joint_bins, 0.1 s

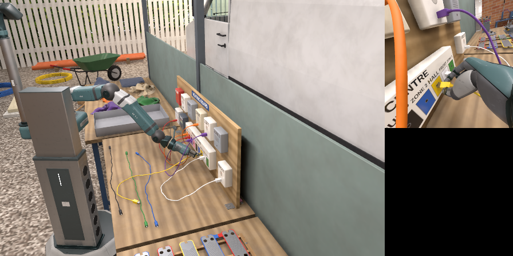R joints 103 73 66 -23 67, -80 -792 125, 41 -71 -57, -87 -50 1, 2, tips 11 35 123, 19 59 125, 7 45 63. Torso joints 708. Base. Camera -1618 -941 964, 91 10 -40, 9 -100 -4

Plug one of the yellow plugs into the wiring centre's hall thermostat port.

128 128 128 128 128 0 128 128 128 128 128 128 128 128 128 128 128 128 128
